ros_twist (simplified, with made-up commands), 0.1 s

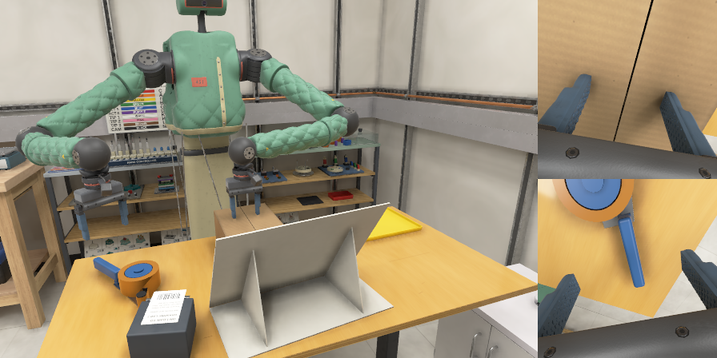R 766 -411 173, 0 0 -100, 57 -82 0, 100. L 703 0 127, 0 0 -100, 1 -100 0, 69. Base. Camera 1733 -238 570, -91 29 -30, 31 95 -3

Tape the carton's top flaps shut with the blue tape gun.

right_twist: {linear: {x: 0.000, y: 0.000, z: 0.000}, angular: {x: 0.00, y: 0.00, z: 0.00}}
right_gripper: {position: 0.100}
left_twist: {linear: {x: 0.000, y: 0.000, z: 0.000}, angular: {x: 0.00, y: 0.00, z: 0.00}}
left_gripper: {position: 0.070}
cmd_vel: {linear: {x: 0.000, y: 0.000}, angular: {z: 0.00}}
